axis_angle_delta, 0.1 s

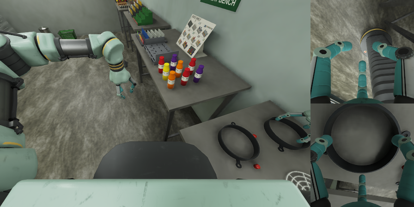R 337 -741 68, 0 0 -100, -12 99 0, 126, tips 0 -71 147, 61 35 147, -62 36 147. L 499 163 175, 0 0 -100, 36 -93 0, 48, tips 0 32 146, 28 -16 146, -28 -16 147. Base. Head 0 52. Camera 101 -3 582, 62 0 -79, 0 -100 0

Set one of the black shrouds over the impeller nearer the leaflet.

right position: -0.1 -0.1 -2.7; rotation: 0.01 0.01 1.00 6.5; gripper: 12.6; thumb: 0.0 0.1 0.0; index: 0.1 0.0 0.0; middle: 0.0 0.0 0.0
left position: 0.0 0.0 0.0; gripper: 4.8; thumb: 0.0 -0.1 0.0; index: 0.0 0.0 0.0; middle: 0.0 0.0 0.0
base: 0.0 0.0 0.0
